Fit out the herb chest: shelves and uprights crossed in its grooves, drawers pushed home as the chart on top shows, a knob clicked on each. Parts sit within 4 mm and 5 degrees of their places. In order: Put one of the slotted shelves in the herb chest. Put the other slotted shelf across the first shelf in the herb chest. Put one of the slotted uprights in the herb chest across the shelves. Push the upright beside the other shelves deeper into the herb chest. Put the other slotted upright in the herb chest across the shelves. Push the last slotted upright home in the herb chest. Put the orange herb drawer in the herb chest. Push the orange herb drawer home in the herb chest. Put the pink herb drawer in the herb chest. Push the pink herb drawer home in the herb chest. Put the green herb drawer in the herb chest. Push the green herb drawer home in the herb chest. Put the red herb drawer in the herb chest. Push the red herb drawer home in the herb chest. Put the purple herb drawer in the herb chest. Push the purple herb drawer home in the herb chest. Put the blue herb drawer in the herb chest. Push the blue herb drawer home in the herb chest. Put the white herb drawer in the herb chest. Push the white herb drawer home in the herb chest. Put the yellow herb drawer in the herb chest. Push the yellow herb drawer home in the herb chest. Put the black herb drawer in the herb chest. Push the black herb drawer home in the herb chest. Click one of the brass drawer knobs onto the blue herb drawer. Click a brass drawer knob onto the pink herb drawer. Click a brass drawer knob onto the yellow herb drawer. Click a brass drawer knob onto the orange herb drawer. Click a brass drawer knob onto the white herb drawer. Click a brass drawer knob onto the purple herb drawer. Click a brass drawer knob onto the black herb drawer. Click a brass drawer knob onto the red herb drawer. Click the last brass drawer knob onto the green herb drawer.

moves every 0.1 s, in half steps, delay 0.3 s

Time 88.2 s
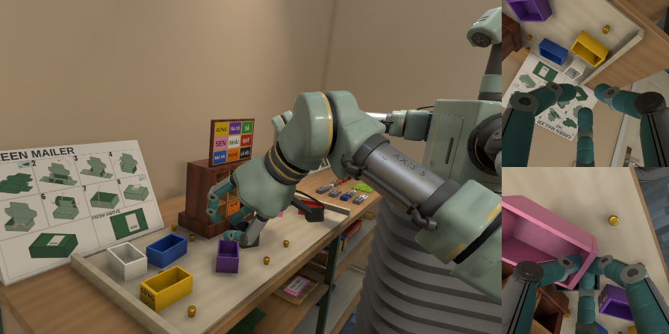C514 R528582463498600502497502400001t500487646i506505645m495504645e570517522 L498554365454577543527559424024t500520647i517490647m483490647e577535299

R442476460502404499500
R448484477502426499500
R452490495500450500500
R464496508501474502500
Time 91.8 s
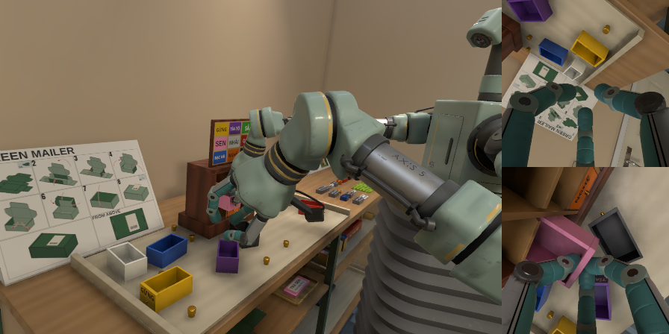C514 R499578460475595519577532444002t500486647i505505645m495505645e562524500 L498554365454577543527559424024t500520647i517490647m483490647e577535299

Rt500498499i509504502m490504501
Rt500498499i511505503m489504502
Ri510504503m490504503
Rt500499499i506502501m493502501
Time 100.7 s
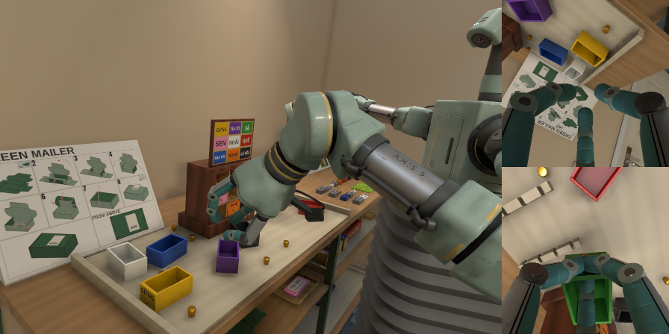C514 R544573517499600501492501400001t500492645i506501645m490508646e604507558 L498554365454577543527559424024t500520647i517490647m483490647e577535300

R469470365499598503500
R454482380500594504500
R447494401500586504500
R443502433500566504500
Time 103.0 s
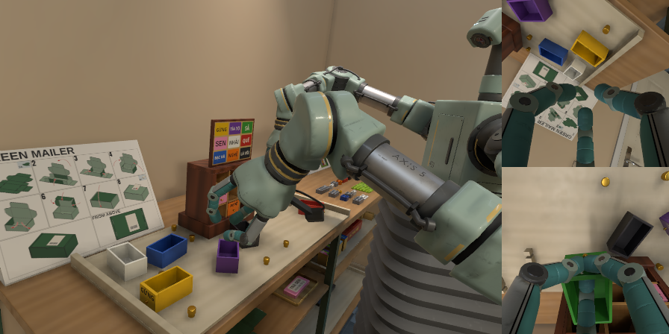C514 R529564477497600502408498460002t500492645i506501645m490508646e577486526 L498554365454577543527559424024t500520647i517490647m483490647e577535300

hold
hold
hold
R501498502
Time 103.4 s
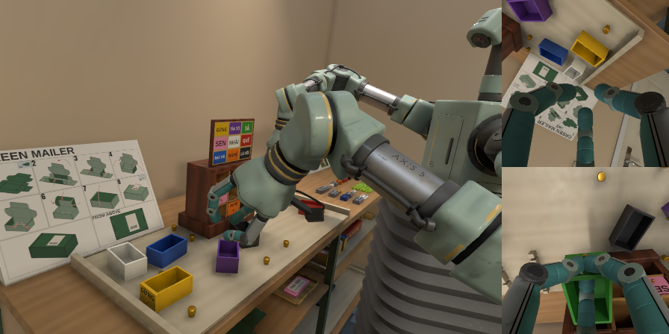C514 R528564477495600504405497470002t500492645i506501645m490508646e578485525 L498554365454577543527559424024t500520647i517490647m483490647e577535300

R499498503500502500500
R496498506
R494498507
R493498508500502500500
R493498508
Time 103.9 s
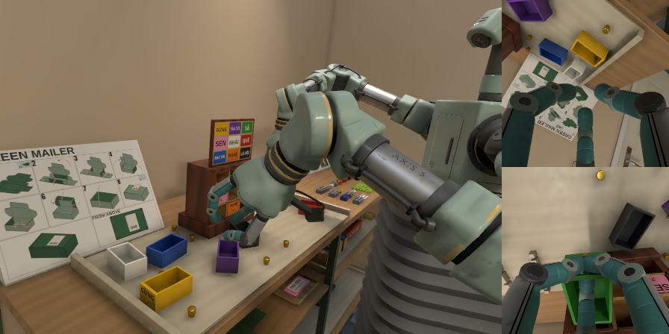C514 R528564478495600504404496471002t500492645i506501645m490508646e577485525 L498554365454577543527559424024t500520647i517490647m483490647e577535300

R493496510
R493496510
R493496510
R493498510
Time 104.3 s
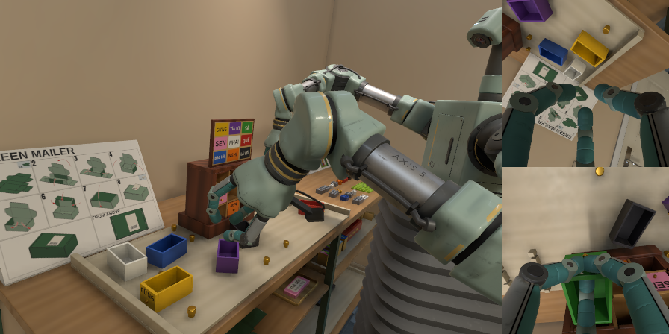C514 R526564479495600504404497472002t500492645i506501645m490508646e577485525 L498554365454577543527559424024t500520647i517490647m483490647e577535300

R493498508
R496498506
hold
hold
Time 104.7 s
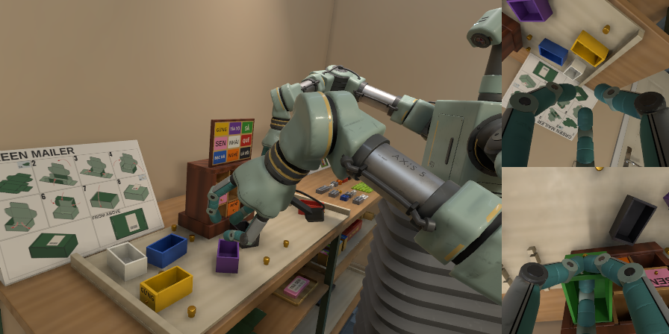C514 R525564480495600504404497472002t500492645i506501645m490508646e577486525 L498554365454577543527559424024t500520647i517490647m483490647e577535300

hold
R493498510504498505500
R481498517510498513500
R476500520518498525500
R478500519525498535500
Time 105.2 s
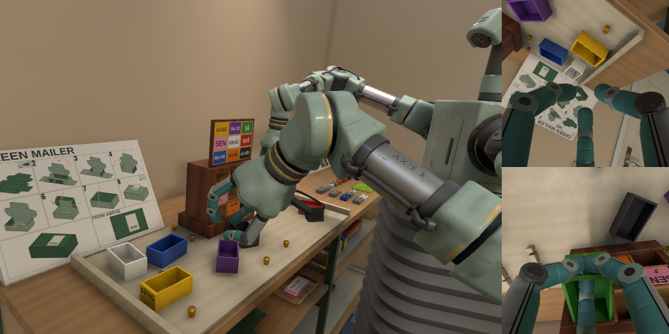C514 R524564481495600504404497472002t500492645i506501645m490508646e577486525 L498554365454577543527559424024t500520647i517490647m483490647e577535300

R481500517529498540500
R481498517530500541500t500515491i480492486m522485484
R481498517529500540500t500517489i477491483m525484481
R485500516525500535500t500514492i481492488m521486486
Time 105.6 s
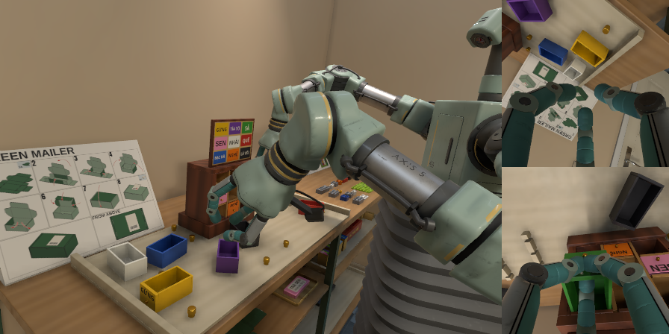C514 R520564484484598513405488471002t500492645i506500645m489508647e577485524 L498554365454577543527559424024t500520647i517490647m483490647e577535300

R492498510517500523500t500505498i493498497m508495496
Rt500499500i500501500m500500499
Rt500498500i502502500m499500499
Rt500497500i503502500m498500499
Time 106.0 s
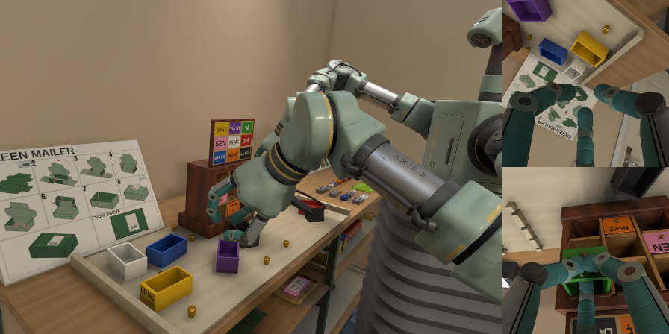C514 R516565487463589528410473467003t500492645i507499645m488509648e576482521 L498554365454577543527559424024t500520647i517490647m483490647e577535300

Rt500496500i503502500m498501499
Rt500494500i507507501m496501498
Rt500495500i506507501m497500498
Rt500496500m499499499
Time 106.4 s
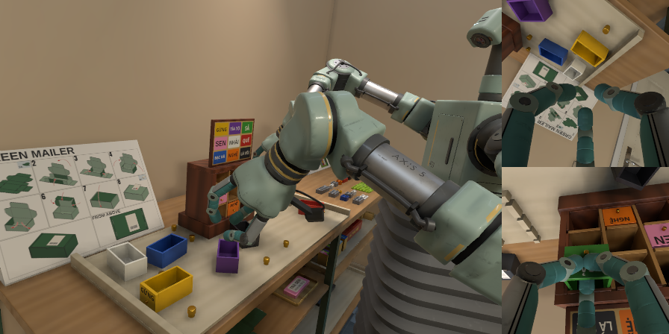C514 R515564487459585532411469466009t500489646i509501645m485510648e576481520 L498554365454577543527559424024t500520647i517490647m483490647e577535300

R503498501t500498501i502503501m501499500
R503496501
R506480499501500502500
R509464496502498504500
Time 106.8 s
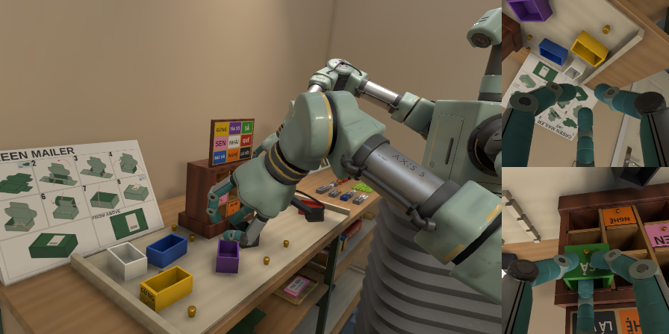C514 R515564487459585532411470466020t500483646i515508646m483510646e576481520 L498554365454577543527559424024t500520647i517490647m483490647e577535300

R520464486513496514500
R530480480523494522500
R536504477532492532500
R531522482535492534500e465506423
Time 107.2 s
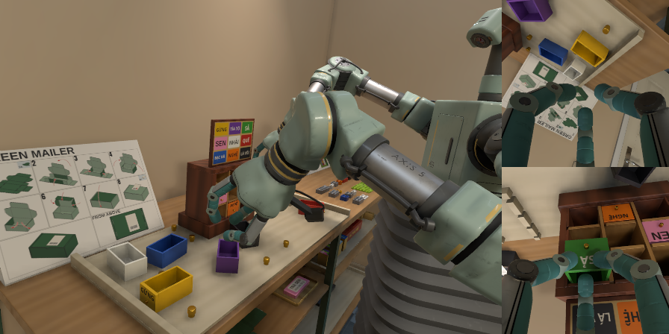C514 R516561487457584532412469465021t500482647i516509647m484510646e577479520 L498554365454577543527559424024t500520647i517490647m483490647e577535300

R519542489535492534500e453550436
R507556497532492532500e448586453
R491548509524494524500e460594490
R478528519514496516500e479582521
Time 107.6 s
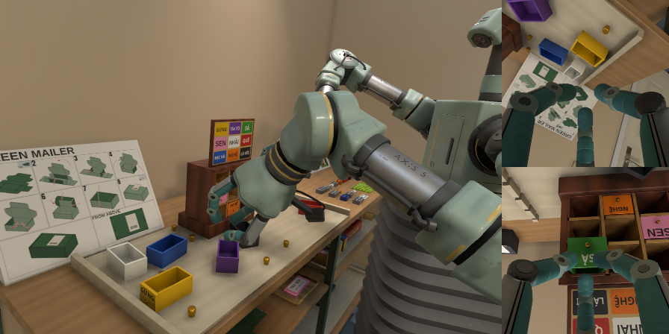C514 R520562484442568544420461455021t500482647i516509647m484510646e574475510 L498554364454577543527559424024t500520647i517490647m483490647e577535300

R466510531e495568548
R461500535e505560559
R465498534e508546551
R470496527e507530534
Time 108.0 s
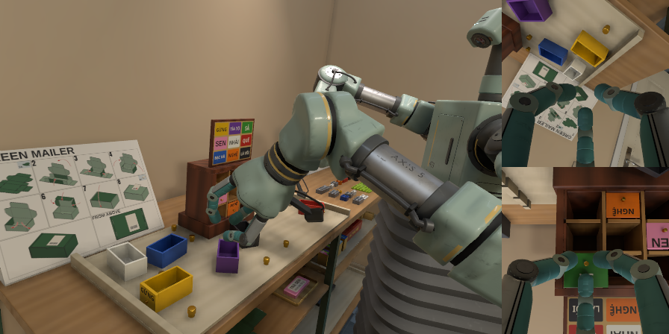C514 R517569485432554550427458447021t500482647i516509647m484510646e568489506 L498555365454577543527559424024t500520647i517490647m483490647e577535300

R483496516e503516516
R493496508e501508506
Re499508503
Rm499500501
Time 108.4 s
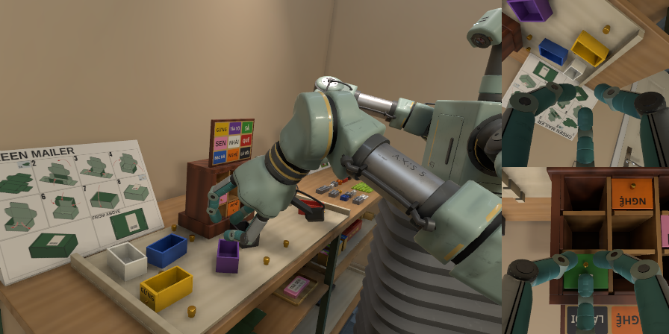C514 R511569490432553551427458447020t500482647i516509647m484510646e569496515 L498554365454577543527559424024t500520647i517490647m483490647e577535300

R503498503500500500500
hold
R515498495499500498500m498501501
R536494484498500496500
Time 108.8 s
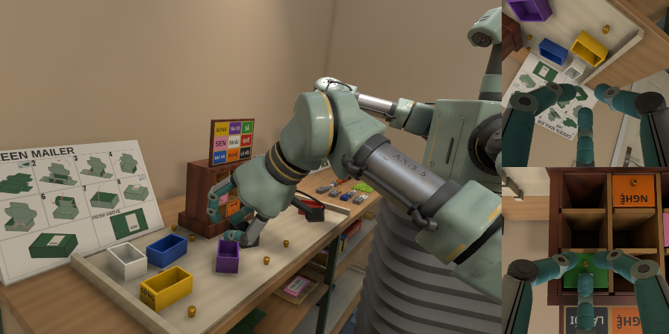C514 R511569491432553551427457446020t500482647i516509647m485509646e569497516 L498554365454577543527559424024t500520647i517490647m483490647e577535300

R562496487491500484500t500498500i501501500m498501500
R586502510479498468500
R602512542466498449500
R614520567458496436500
R623526578455490430500
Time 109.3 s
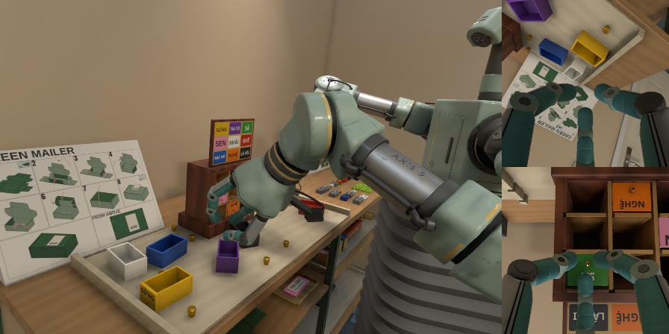C514 R515569489433556550426459447021t500481647i516509647m483510647e569495515 L498554365454577543527559424024t500520647i517490647m483490647e577535300

R628530585457484429500
R634532587462478436500
R636534588467474442500
R641536588473468451500
